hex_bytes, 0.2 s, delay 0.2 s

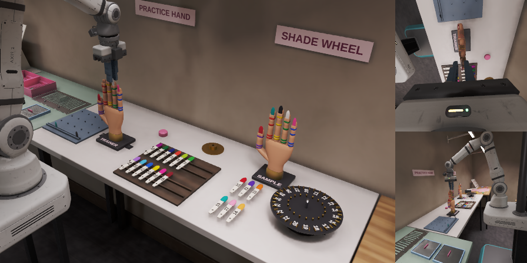R -283 488 1249, 1 100 0, 58 0 82, 14. Base. Camera 1558, 2 49 87, 100 -4 0

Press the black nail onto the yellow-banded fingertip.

9A06F7890800800800DEE800800800
